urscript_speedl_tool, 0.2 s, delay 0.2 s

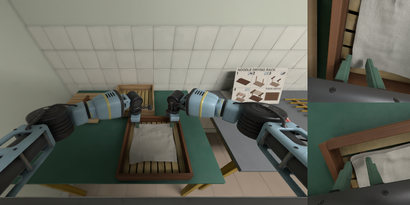R 114 547 406, 0 100 0, 1 0 -100, 30. L -103 551 402, -1 100 0, 1 0 -100, 30. Base. Head 0 42. Camera 1405, 0 67 74, 100 0 0

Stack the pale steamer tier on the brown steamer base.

speedl(in_tool([-0.022, -0.068, -0.154, 0.13, 0.12, -0.60]), a=5) # right
rq_move(176) # right
speedl(in_tool([-0.082, -0.067, -0.154, 0.15, -0.12, 0.60]), a=5) # left
rq_move(176) # left
set_base([0.000, 0.000, 0.00])
set_head([0.00, 0.00])
